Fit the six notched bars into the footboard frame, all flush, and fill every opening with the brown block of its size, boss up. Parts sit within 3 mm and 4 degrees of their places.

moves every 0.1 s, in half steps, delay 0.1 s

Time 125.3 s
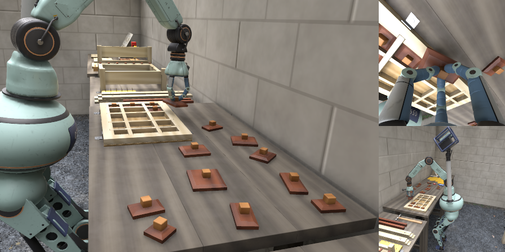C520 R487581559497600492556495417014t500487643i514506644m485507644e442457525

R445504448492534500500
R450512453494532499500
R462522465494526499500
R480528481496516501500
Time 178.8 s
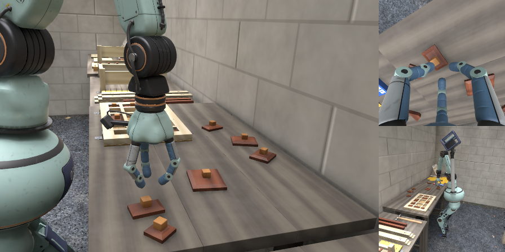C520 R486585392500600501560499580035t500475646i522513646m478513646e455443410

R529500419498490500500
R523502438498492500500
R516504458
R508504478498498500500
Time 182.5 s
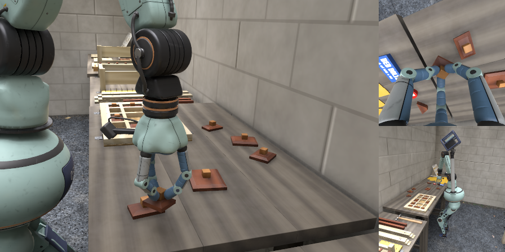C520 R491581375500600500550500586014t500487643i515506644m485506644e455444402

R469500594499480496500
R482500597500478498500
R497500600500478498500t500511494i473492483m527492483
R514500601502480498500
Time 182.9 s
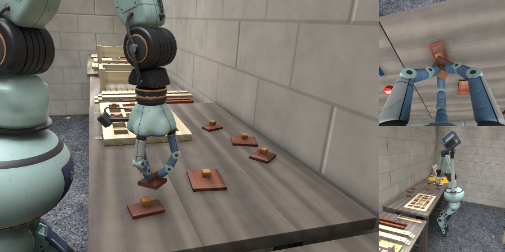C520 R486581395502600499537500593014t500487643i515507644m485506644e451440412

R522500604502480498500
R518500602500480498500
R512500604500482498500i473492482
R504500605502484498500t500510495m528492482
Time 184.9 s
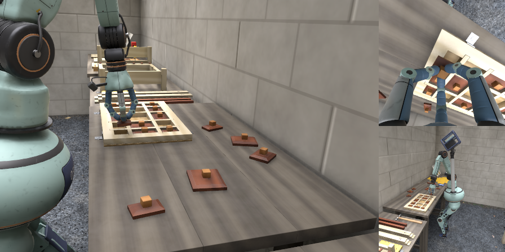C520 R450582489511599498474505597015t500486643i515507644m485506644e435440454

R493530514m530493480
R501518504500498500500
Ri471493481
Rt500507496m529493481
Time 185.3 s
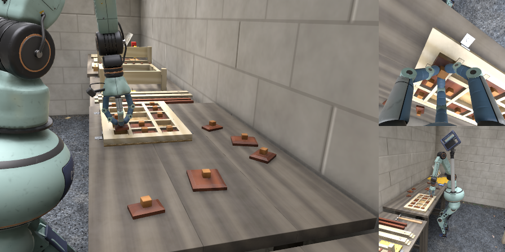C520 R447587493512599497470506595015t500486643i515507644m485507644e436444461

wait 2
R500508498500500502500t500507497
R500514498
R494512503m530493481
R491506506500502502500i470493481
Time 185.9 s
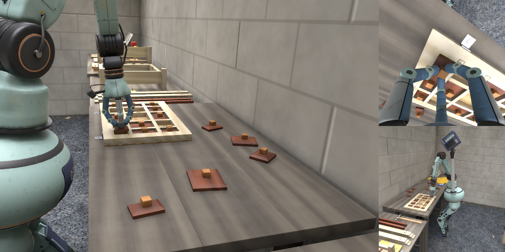C520 R447588492511599498470505595015t500486643i515507644m485507644e436445462

R494508501504502507500
R502512498507500515500i469493479m528495482
R505518495510498518500t500506497i470493480m529495482
R505520495510500518500i471494481
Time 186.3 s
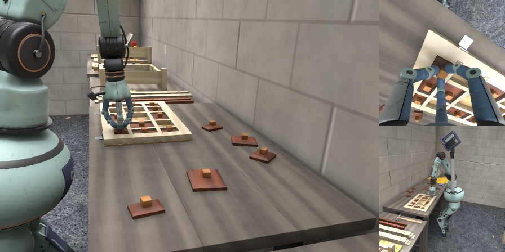C520 R446590493505600500470502595015t500486643i514506644m485507644e438446463

R504518497507500513500i471494482m530494481
R504514499i471494481
R502508500i471494482
R500504500
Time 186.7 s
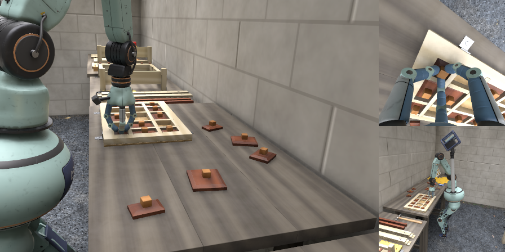C520 R447593492496600505470494595015t500486643i514507644m485507644e443448463

Ri471495482
Rm530494481
Rt500505497
hold
Rt500505498m530495481
hold
Rt500504498i478492487m523492486
Rt500501499i492499496m509498496
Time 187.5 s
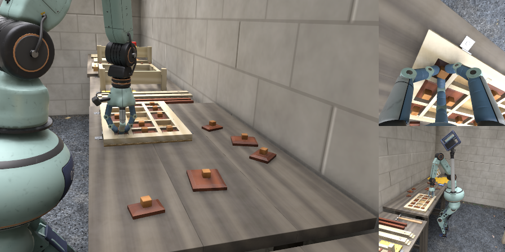C520 R447594492496600505470494595015t500486643i515507644m485507644e444448463

R500498500t500499500i500501500m499500500
R500488500t500498500i502502500m498502500
R500474498t500497500m498502500
R500462492500504500500
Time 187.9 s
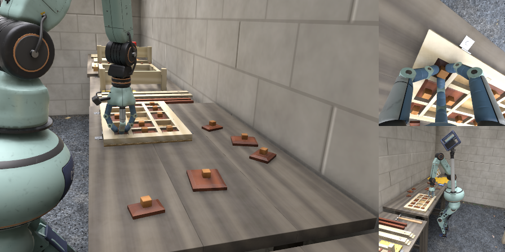C520 R447594492496600505470494595018t500485643i516507644m483507644e443448463

R509458482500510500500i500501500
R530470466500520500500
R552486451498530500500t500497501i502502501m499501501
R564496443498536502500t500495502i503503502m497503502
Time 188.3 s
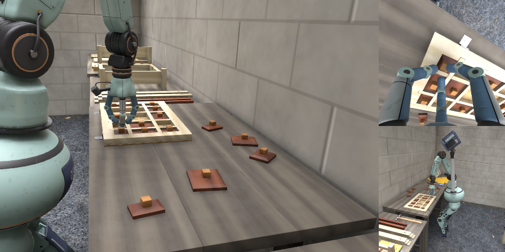C520 R450585488497600505478494597022t500482643i517509644m482509644e440442454

R569500437498536500500t500494503i504503502
R569500427498536500500m497503501
R570500419498538500500t500497501m498502501
R564500412496536499500
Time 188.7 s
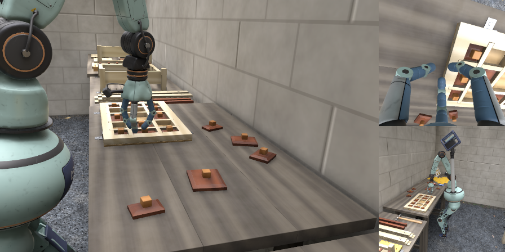C520 R465585475497600505504495600031t500476646i521512646m479511646e446442446

R559500407496534499500i501501500
R550500403498534500500
R543500398498534500500
R536502395496532499500
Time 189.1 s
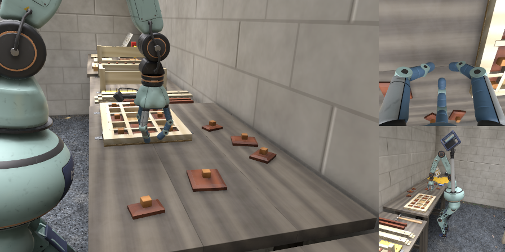C520 R478585455497600505531496595034t500475646i522512646m478513647e450441437

R530502394496532499500
R522502394496532499500
R513500391496534499500
R505500389496536501500
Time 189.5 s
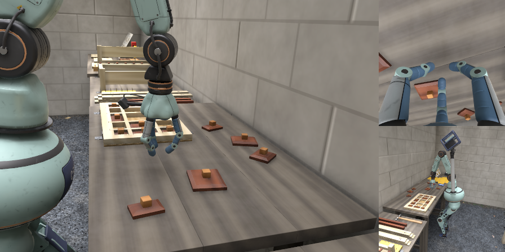C520 R485585433499600505553497585035t500475646i522513646m478513647e453441427

R497502393494536501500
R492502396494536501500
R487502401496536499500
R480502410496536499500
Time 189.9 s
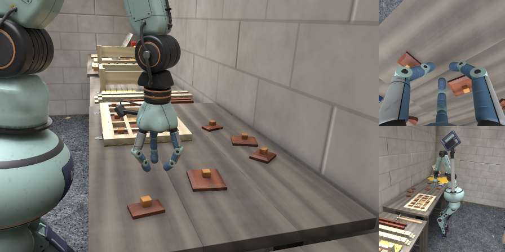C520 R486585410499600503574499568035t500475646i522513646m478513647e454442418

R481502422496536501500
R490502441496528501500
R502504459496518501500
R504504479
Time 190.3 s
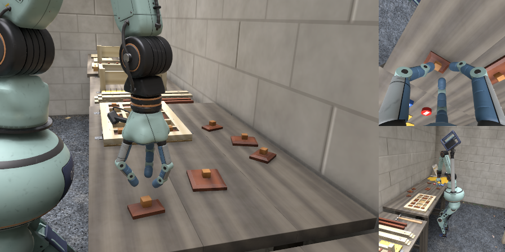C520 R483585393500600501588499547035t500475646i522513646m478513647e454442410

R501502494498502500500
R500500500
hold
hold
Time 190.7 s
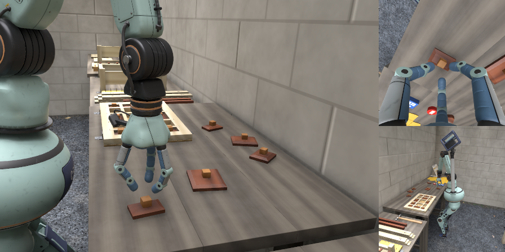C520 R483585390500600500590500544035t500475646i522513646m478513647e455443409

R498520498
R496540499
R498542498
R500534500t500503500i497499500m502499500
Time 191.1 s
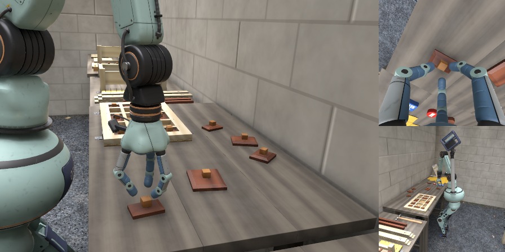C520 R483588390500600500590500544035t500475646i522513646m478513647e458445407

R500524500t500505498i494497498m506496497
R500514500t500502500i498499500m502499500
Rt500505499i494496498m507496498
Rt500498501i502501501m498501501
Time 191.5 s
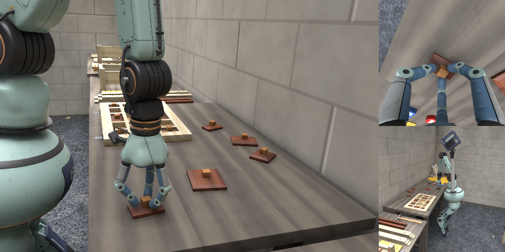C520 R483595390500600500590500544026t500478645i518511645m482510645e463449405

Rt500504499i494497498m506497498
Rt500509496i487493494m512493494
Rt500518492i478487487m522488487
Rt500518490i474486483m526487483
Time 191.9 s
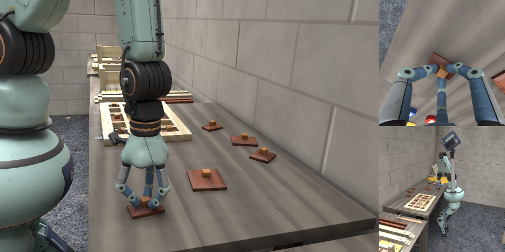C520 R483595390500600500590500544022t500481645i517509645m484509645e464449405

Rm526487483
R500496500i475488483
R498488500m525488483
R498472500i474489483
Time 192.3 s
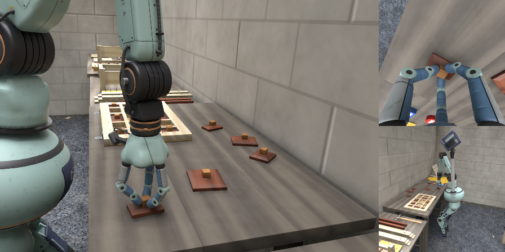C520 R483595390500600500590500544015t500485643i515506644m485506644e463449405

R500454500
R500446500
R500446500
R500458498
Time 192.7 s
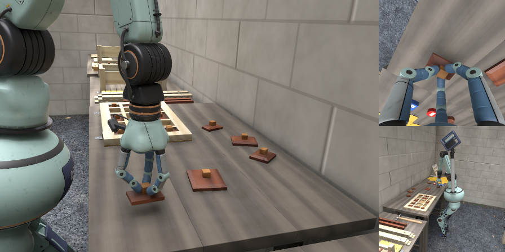C520 R483586390500600500590500544015t500486643i515506644m485506644e455443408

hold
R500496500
Rt500514492i474490483m526490483
hold
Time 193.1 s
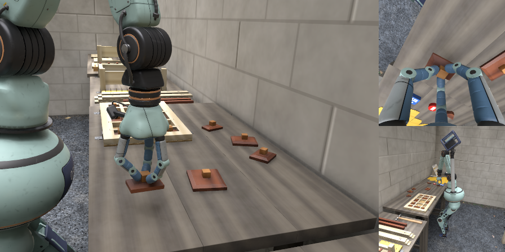C520 R483581390500600500590500544015t500486643i515507644m485506644e450440410

R503500516500494500500
R508502541500484498500
R515500568500476498500
R523500585500470498500
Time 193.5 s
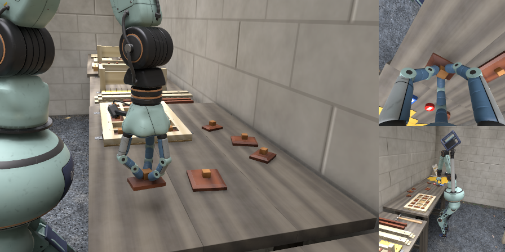C520 R484581394500600500587500549015t500486643i515507644m485506644e450440412

R525500595500466498500
R522500602499466496500
R515500605501470496500
R504500605502472498500i473490482m527491482
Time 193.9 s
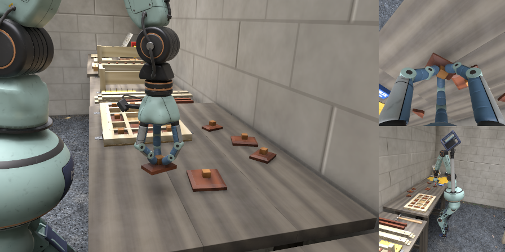C520 R488581414502600499573499568015t500486643i515507644m485506644e450439421

R498500604500472498500
R490500606500474498500
R482500605502474498500
R473500603502474498500
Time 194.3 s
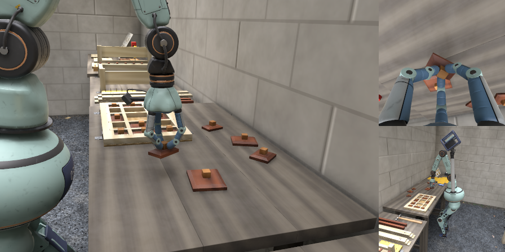C520 R488581433504600498560499580015t500486643i515507644m485507644e449439430

R465500601500474498500
R458500598500476498500
R451500595500474500500t500513493i472490482
R444500590500472500500
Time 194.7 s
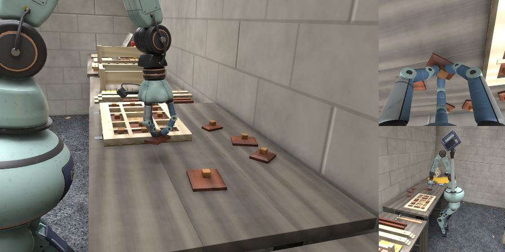C520 R480581458507600498541499591015t500486643i515507644m485507644e446439438

R437502586500472498500
R430502579500472498500
R426502572498470500500
R421502566498466500500
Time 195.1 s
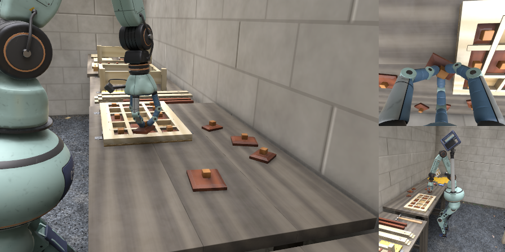C520 R467581476508600499522500598015t500486643i515507644m485507644e441440446

R424502562498464498500t500512494i472490481m528491481
R430500559498464498500
R442500566498466498500
R459502579496468499500
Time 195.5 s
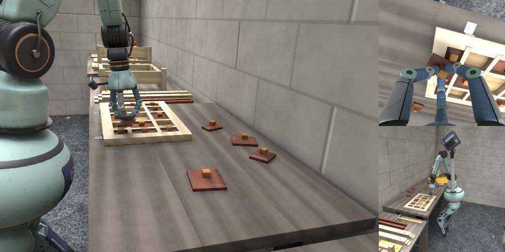C520 R453581488510599498499502600015t500486643i515507644m485507644e435440453

R470506583496470501500
R477512572498474500500
R483520550500482500500
R492528524500490500500
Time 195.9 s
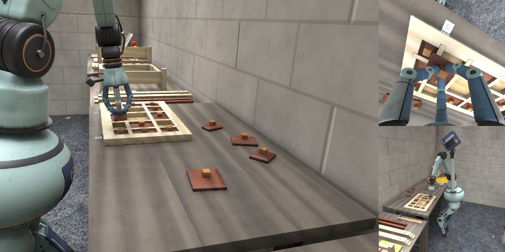C520 R443582506512599498474505596015t500486643i515507644m485507644e432444464

R498524509
Rt500511494i471491480m529491481
hold
hold
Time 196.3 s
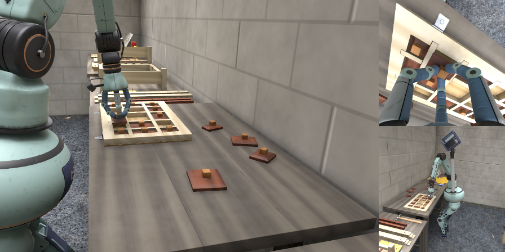C520 R442586510512599498469505595015t500486643i515507644m485507644e432448469

hold
hold
R500508500
R498516498500500502500
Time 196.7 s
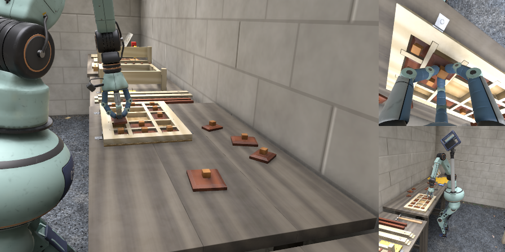C520 R442586509512599498469505595015t500486643i515507644m485507644e432447469

R494514501
R491508504
R494508503502500508500
R502512500505500513500
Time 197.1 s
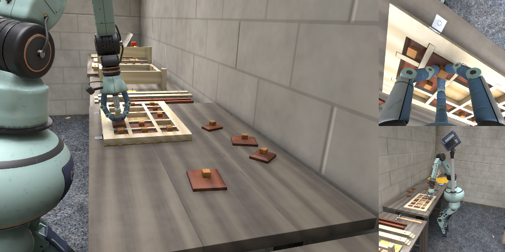C520 R441589510511599499469505595015t500486643i514507644m485506644e432449471

R506516497505500517500t500510495i471491480m529493481
R506518497506500519500
R504518497505500513500
R502516498m530492480
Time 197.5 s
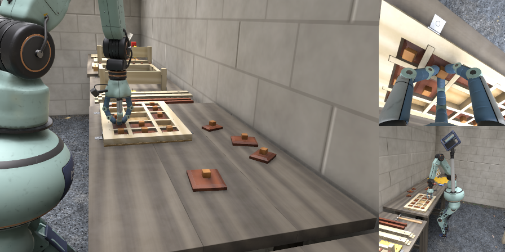C520 R442592510499600502469498595015t500486643i514507644m485507644e437451471

hold
R500502500m529492481
hold
Rm530492480
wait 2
Rt500505498i484495492m516494492
Rt500501500i499500500m501500500
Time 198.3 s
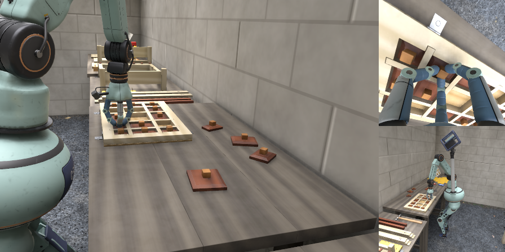C520 R442594509497600503469497595015t500486643i515507644m485507644e439452472

R500494500t500498500i502501500m498501500
R500480500t500497500i503502500m498502500
R503466495
R508458488t500498500
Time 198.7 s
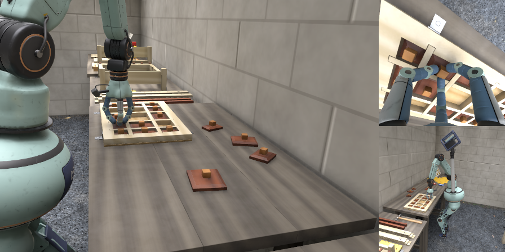C520 R442591509497600503469497595021t500483644i518509645m482508645e438451471

R525464471500502500500t500498500i501501500m498501500
R548480444t500495501i502502501m497503501
R567494424498502498500t500495502i503503501m497503501
R573500416498504498500t500495502i503503501m497503501
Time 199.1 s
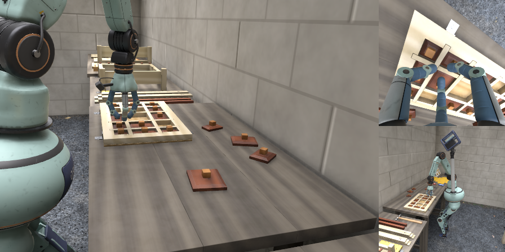C520 R447585503497600503470496595025t500480644i519510645m481509645e439445462

R573500416498504498500i502502501m498502501
R573500414498504498500t500498501
R573500414498504498500
R573500416498504498500
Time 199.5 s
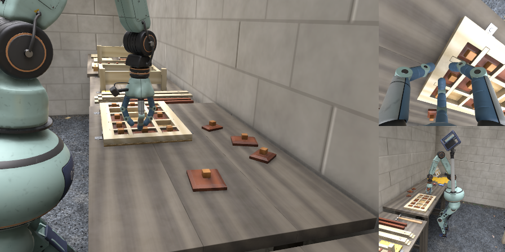C520 R465585483498600502473497596034t500475646i522512646m478512646e445443452

R575500414498504498500
R575500416498504498500
R575500416498504498500
R575500414498504498500
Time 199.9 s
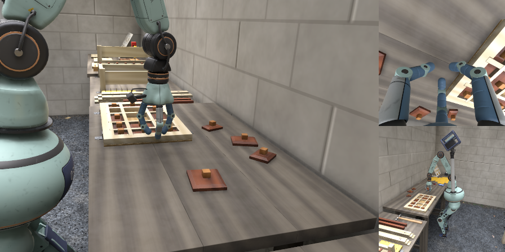C520 R482585465498600502476498597034t500475647i522512646m478512646e451443443

R575500414498504498500
R575500414498504498500
R575502414
R575502416497504496500
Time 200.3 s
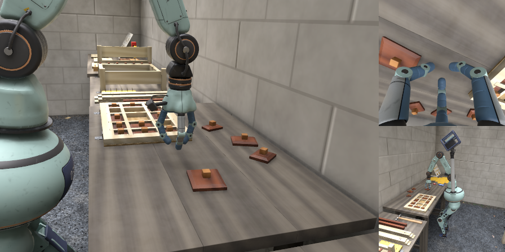C520 R498585446499600502479498598034t500475647i522512646m478512646e458445435

R570500419
R563500426498504498500
R552502441
R537504458
